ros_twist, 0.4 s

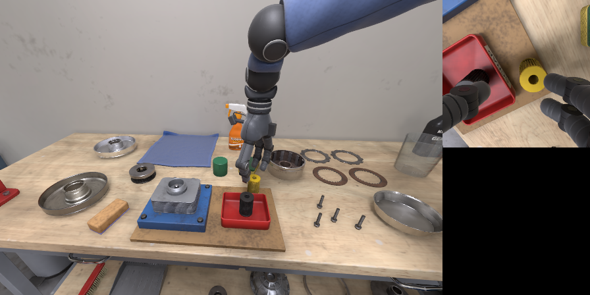R 598 -52 120, -1 0 -100, 85 -53 -1, 57, tips 0 -40 177, 15 39 178, -15 39 178. Camera 146 4 432, 88 7 -47, 8 -100 0

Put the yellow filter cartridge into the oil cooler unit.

twist: {linear: {x: 0.047, y: -0.015, z: -0.003}, angular: {x: 0.01, y: 0.00, z: -0.01}}
gripper: {position: 0.058}
thumb: {thumb_x: 0.000, thumb_y: 0.000, thumb_z: 0.000}
index: {index_x: 0.000, index_y: 0.000, index_z: 0.000}
middle: {middle_x: 0.000, middle_y: 0.000, middle_z: 0.000}
